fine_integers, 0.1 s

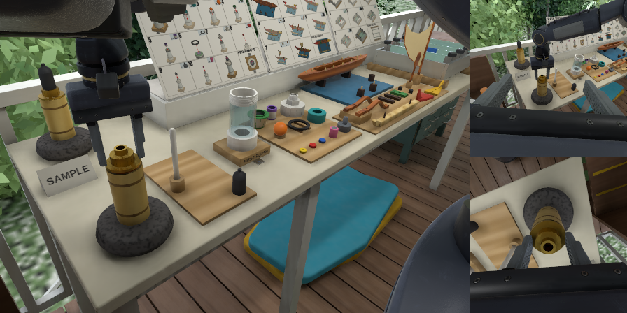R 608 -31 174, 0 0 -100, 49 87 0, 49. L 352 181 444, 69 -67 -27, -71 -70 -4, 110. Camera 198 246 456, 47 -71 -53, -83 -56 2
60751,-3058,17431,-7877,-30375,-17,4941,35223,18100,44375,20263,-8774,15602,11000

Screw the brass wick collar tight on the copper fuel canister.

60763,-3116,17416,-678,-31364,9,4941,35229,18104,44372,20263,-8784,15612,11000
